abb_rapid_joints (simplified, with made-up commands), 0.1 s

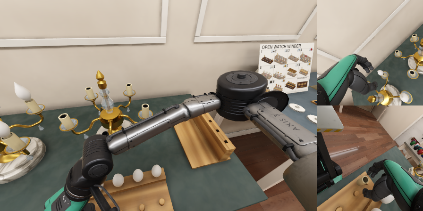R joints 95 15 -102 117 92 -44 -17, 239 139 94, -1 -1 -100, -43 90 0, 41, tips 15 19 124, 24 75 125, 6 75 125, -10 40 66, -21 39 60. L joints 119 61 -68 85 88 -94 14, 536 329 461, -1 -1 -100, -98 20 1, 35, tips 15 -22 125, 23 -72 126, 7 -72 125, -10 -40 66, -22 -39 59. Torso joints 221. Base. Head -14 32. Camera 154 -22 520, 73 -21 -65, -24 -97 4
T_ROB_R: MoveAbsJ [95.1,15.0,-102.4,116.8,91.6,-44.0,-17.3], v10, fine, tool0;
T_ROB_R: g_MoveTo 40.9;
T_ROB_R: Set_thumb [14.7,18.8,124.1];
T_ROB_R: Set_index [23.9,74.7,125.2];
T_ROB_R: Set_middle [5.9,74.7,125.1];
T_ROB_R: Set_ring [-9.9,40.1,66.2];
T_ROB_R: Set_little [-21.5,38.8,59.7];
T_ROB_L: MoveAbsJ [118.7,60.8,-68.1,85.1,88.2,-94.2,14.2], v10, fine, tool0;
T_ROB_L: g_MoveTo 34.7;
T_ROB_L: Set_thumb [15.4,-22.1,124.7];
T_ROB_L: Set_index [23.5,-72.1,125.6];
T_ROB_L: Set_middle [6.5,-71.6,125.1];
T_ROB_L: Set_ring [-10.0,-40.3,65.7];
T_ROB_L: Set_little [-21.7,-38.9,59.3];
Set_torso [221.0];
Set_base [0.0,0.0,0.0];
Set_head [-14.4,31.9];

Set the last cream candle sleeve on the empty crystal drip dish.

T_ROB_R: MoveAbsJ [94.3,12.7,-102.9,115.4,89.7,-43.3,-15.8], v150, fine, tool0;
T_ROB_R: g_MoveTo 41.0;
T_ROB_R: Set_thumb [14.8,19.1,124.1];
T_ROB_R: Set_index [23.9,74.5,125.2];
T_ROB_R: Set_ring [-10.0,40.4,65.6];
T_ROB_R: Set_little [-21.0,39.2,59.3];
T_ROB_L: g_MoveTo 34.4;
T_ROB_L: Set_thumb [15.5,-22.7,124.5];
T_ROB_L: Set_index [23.4,-72.2,125.6];
T_ROB_L: Set_middle [6.5,-71.6,125.0];
T_ROB_L: Set_ring [-10.0,-40.2,65.6];
T_ROB_L: Set_little [-21.5,-38.9,59.3];
Set_base [-0.1,-0.1,0.0];
